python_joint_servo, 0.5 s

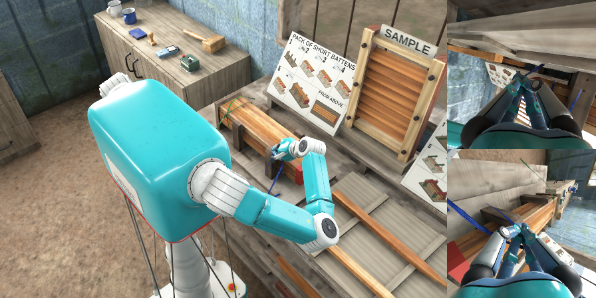R joints 35 36 -40 102 83 -62 7, 424 -53 1024, 2 78 -63, 76 39 51, 0, tips 0 -6 125, 5 0 127, 0 6 128, -5 0 127. L joints 18 7 -80 88 -45 -48 46, 325 -110 867, 74 -54 -41, 2 62 -79, 0, tips 0 3 124, 7 0 128, 0 -5 127, -7 0 128. Torso joints 592. Base. Camera -320 -792 2093, 40 58 -71, 79 -62 -6
right.servo_j([0.617, 0.623, -0.702, 1.787, 1.450, -1.080, 0.125])
right.gripper.move(0.000)
right.move_thumb(0.000, -0.006, 0.125)
right.move_index(0.005, 0.000, 0.127)
right.move_middle(0.000, 0.006, 0.128)
right.move_ring(-0.005, 0.000, 0.127)
left.servo_j([0.313, 0.115, -1.397, 1.533, -0.789, -0.846, 0.796])
left.gripper.move(0.000)
left.move_thumb(0.000, 0.003, 0.124)
left.move_index(0.007, 0.000, 0.128)
left.move_middle(0.000, -0.005, 0.127)
left.move_ring(-0.007, 0.000, 0.128)
torso.move(0.592)
base.move(0.000, 0.000, 0.000)

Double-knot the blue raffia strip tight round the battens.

right.servo_j([0.688, 0.626, -0.779, 1.753, 1.401, -1.147, -0.036])
right.move_thumb(0.000, 0.012, 0.114)
right.move_index(-0.024, 0.000, 0.109)
right.move_middle(0.000, -0.024, 0.110)
right.move_ring(0.024, 0.000, 0.110)
left.servo_j([0.318, 0.108, -1.459, 1.572, -0.829, -1.036, 0.632])
left.move_thumb(0.000, -0.014, 0.113)
left.move_index(-0.025, 0.000, 0.109)
left.move_middle(0.000, 0.024, 0.109)
left.move_ring(0.024, 0.000, 0.110)
